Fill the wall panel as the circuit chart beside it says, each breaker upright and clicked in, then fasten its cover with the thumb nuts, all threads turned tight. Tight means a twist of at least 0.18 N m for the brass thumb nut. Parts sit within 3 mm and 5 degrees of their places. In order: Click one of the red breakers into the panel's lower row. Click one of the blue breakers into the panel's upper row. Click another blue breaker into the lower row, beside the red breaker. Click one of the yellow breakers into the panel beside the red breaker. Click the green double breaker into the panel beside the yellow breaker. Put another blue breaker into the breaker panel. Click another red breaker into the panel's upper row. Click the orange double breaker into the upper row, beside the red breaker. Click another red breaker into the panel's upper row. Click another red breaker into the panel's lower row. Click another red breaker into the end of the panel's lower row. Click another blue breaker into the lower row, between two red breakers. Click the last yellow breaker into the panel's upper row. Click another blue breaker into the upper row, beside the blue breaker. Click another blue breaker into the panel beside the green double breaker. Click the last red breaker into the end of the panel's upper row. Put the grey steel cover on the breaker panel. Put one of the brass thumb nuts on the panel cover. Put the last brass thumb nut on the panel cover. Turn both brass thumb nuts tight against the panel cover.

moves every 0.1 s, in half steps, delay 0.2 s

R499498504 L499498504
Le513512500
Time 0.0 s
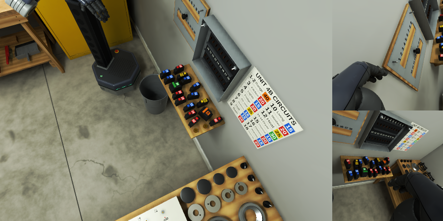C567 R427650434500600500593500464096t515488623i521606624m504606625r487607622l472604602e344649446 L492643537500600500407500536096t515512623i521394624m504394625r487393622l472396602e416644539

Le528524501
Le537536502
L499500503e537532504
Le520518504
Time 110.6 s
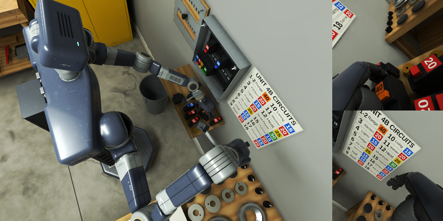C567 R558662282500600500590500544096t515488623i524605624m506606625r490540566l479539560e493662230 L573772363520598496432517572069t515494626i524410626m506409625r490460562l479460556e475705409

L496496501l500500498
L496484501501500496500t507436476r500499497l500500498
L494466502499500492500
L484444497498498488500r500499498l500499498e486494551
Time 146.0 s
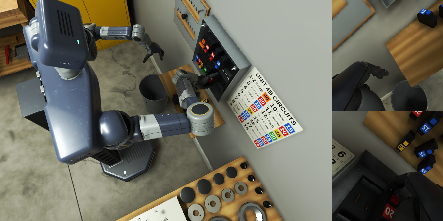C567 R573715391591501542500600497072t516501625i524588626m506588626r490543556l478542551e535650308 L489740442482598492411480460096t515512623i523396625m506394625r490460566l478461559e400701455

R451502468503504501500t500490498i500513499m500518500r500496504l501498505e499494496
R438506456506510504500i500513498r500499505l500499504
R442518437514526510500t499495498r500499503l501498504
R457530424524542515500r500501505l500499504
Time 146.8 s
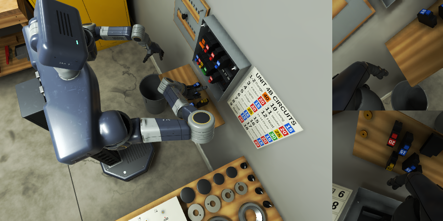C567 R556722371599507516491598515096t515489623i524606624m506607626r490541563l478539558e536656301 L489740442482598492411480460096t515512623i523396625m506394625r490460566l478461559e400701455

R485536431535558509500r500499501
R484534436536558506500
R484532442538558506500r500499501
R485534450541556503500
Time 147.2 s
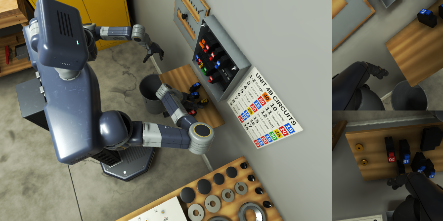C567 R552731353595518474495590543096t515488623i524606624m506607626r490541565l479539559e537668294 L489740442481598492411480460096t515512623i523396625m506394625r490460566l478461559e400701455

R486534460542554500500
R489532470546550497500
R493530481549548496500e477548464
R494528489552544497500e473546465
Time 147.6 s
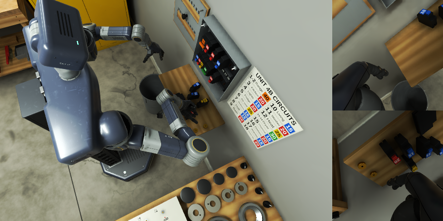C567 R549739341576533445517573567096t515488623i524606624m506607626r490540566l479539560e533681285 L489740442482598492411480460096t515512623i523396625m506394625r490460566l478461559e400701455

R498528501554540496500e470548464
R500526511556538496500
R502524518558534497500
R505520526561532498500
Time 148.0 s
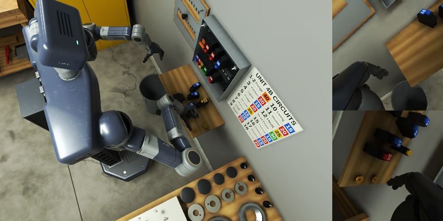C567 R547746339557555439544543579096t515488623i524606624m506607626r490540566l479539560e527692276 L489740442482598492411480460096t515512623i523396625m506394625r490460566l478461559e400701455

R507516532563528499500
R506512536564526501500e452544472
R503508539565524505500e452542477
R504506541564522507500
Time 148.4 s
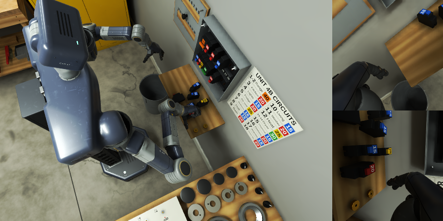C567 R548752345544579458564505576096t515488623i524606624m506607626r490540566l479539560e518703269 L489740442481598492411480460096t515512623i523396625m506394625r490460566l478461559e400701455

R503502539563520510500
R500498538561518511500
R500498530548514509500
R498498518532510506500
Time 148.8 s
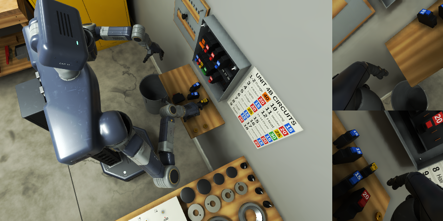C567 R548754356534594493577476559096t515488623i524606624m506607626r490540566l479539560e506713264 L489740442481598492411480460096t515512623i523396625m506394625r490460566l478461559e400701455

R498498507516506503500
hold
R500500500
hold
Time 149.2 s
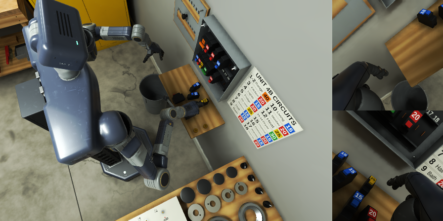C567 R548754362530594515583467544096t515488623i524606624m506607626r490540566l479539560e497719264 L489740442482598492411480460096t515512623i523396625m506394625r490460566l478461559e400701455

R499504498499500503500t500509501i500496501m500495499e509494501
R502530499493500515500t500517501i500488501m500488499e525490512
R505558502483500531500t500516501i500488501m500488500e541486526
R506570504481500536500t500512500i500488500m500487500e546486535
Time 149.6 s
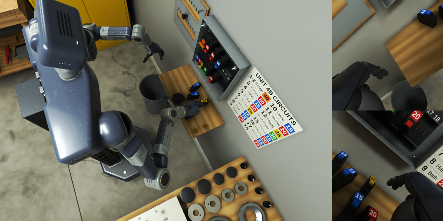C567 R548754362529595515583467544096t515489623i524605625m506606625r490540566l479539560e498719264 L489740442481598492411480460096t515512623i523396625m506394625r490460566l478461559e400701455

R503564503484500533500t500506500i500490500m500489501
R503544501488500521500t501519499i499492500m500491500r500500499l500500499
R499524498493500511500t501526497i499490500m500490499r500500497l500501498
R494522496t501523499i499492501m500493500l501500497
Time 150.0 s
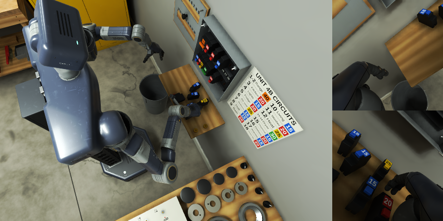C567 R549768362505600503588494547069t515506624i524590625m506590625r490540566l479539560e507716270 L489740442481598492411480460096t515512623i523396625m506394625r490460566l478461559e400701455

Ri499489501m500489500r500500497l501500497
Rt502522498m500488499r500500497l500500498
Rt502523498i499487500l500501498
Rt502524497m500487499r499501498
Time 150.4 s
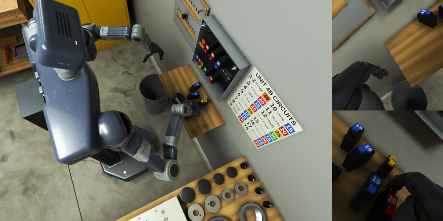C567 R549770363501600501588499547070t515507624i523592625m506592625r491540563l479539557e508716272 L489740442482598492411480460096t515512623i523396625m506394625r490460566l478461559e400701455

R496500495502500495500t502526497i500486500m500486499
R494484496505500490500t502527497
R494462496510500480500t502528497i499485501m500485499
R494442494515500471500t502530496i499485500e469508471
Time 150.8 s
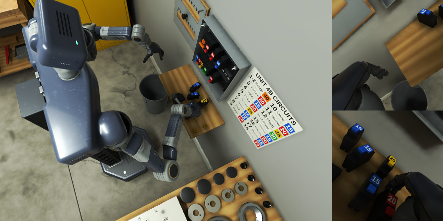C567 R549769362503600502588497547069t515507624i524591625m506591625r490541560l479540555e508716272 L489740442481598492411480460096t515512623i523396625m506394625r490460566l478461559e400701455

R492436494518500466500t502531495i499485500e464508468
R492438496518500466500t502533495i499484500m499484498
R496446499518500466500
R501454502518500466500t503535494i499483500m499483498
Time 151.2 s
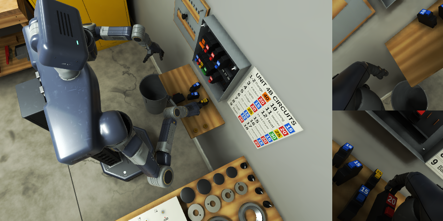C567 R549757362524596513585472545069t515507624i524591625m507591625r490541560l479540555e501718266 L489740442482598492411480460096t515512623i523396625m506394625r490460566l478461559e400701455

R501458504516502467500
R502460506515502465500t503537493i499482499m500482497
R504460505517502464500e472514497
R503460503518502466500t503539492i499480499m500481497r500501499l500500499
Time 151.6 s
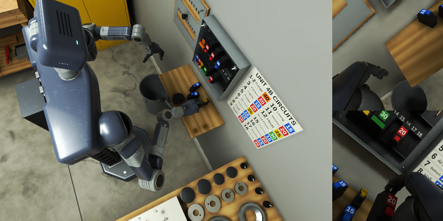C567 R550747363548585524575447539069t515507624i524591625m506591625r490541560l479540555e491722263 L489740442481598492411480460096t515512623i523396625m506394625r490460566l478461559e400701455

R503460503516502467500
R504462505515502465500t503541491i498479499m499480497
R504462505517500464500t503542491m499479497
R504460505517502464500t504543490i498478499
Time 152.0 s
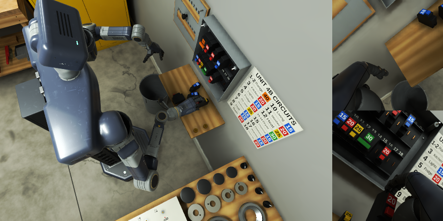C567 R552738365568566533559425530069t515507624i524591625m507591625r490541560l478540554e486725262 L489740442481598492411480460096t515512623i523396625m506394625r490460566l478461559e400701455

R506460504515502465500t504544489m499478496r500500499
R506462504516502467500t504546489i499477499
R505462507518502466500
R505462507517502464500t503547488i499475499m500477496l501501499
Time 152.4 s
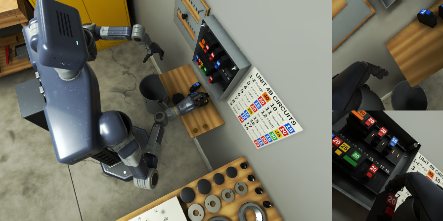C567 R554729367582542539537409519069t516507624i523591625m506591625r490541559l478540554e485726264 L489740442481598492411480460096t515512623i523396625m506394625r490460566l478461559e400701455

R506462506517500464500t503549487m500476496
R508462506516500467500
R516470509514502474500t504551485i498474498m500475495r500501499
R524478513510502480500
